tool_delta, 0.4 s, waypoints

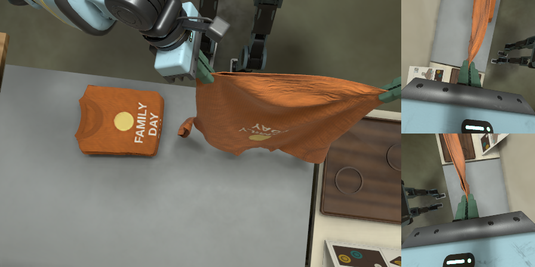R 13 665 179, 43 85 -28, -12 -26 -96, 3. L 324 661 145, -49 85 -17, 12 27 96, 2. Base. Camera 2002, 0 99 11, 100 0 0

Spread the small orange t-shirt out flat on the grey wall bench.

R497503501500500500502 L501496503499500500498 B486506500
